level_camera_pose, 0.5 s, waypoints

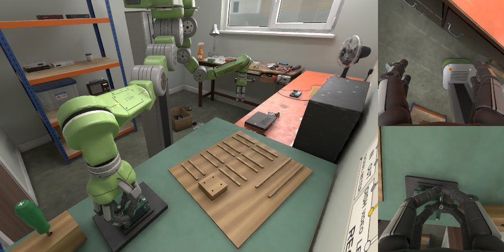R -172 403 253, 0 100 0, -56 0 -83, 0, tips 19 -6 146, 18 7 146, -18 8 146, -18 -8 146. L 364 533 1238, 0 100 0, -21 0 -98, 126, tips 18 74 147, 18 -74 147, -18 -74 147, -18 74 147. Base. Camera 1378, -2 54 84, 100 3 0
R457601313500600500444500417000t500500500i500500500m500500500r500500500 L591633560500600500479500402126t500500500i500500500m500500500r500500500 B500500500

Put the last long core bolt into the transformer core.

R457602313t500503499i500497498m500496498r500504498
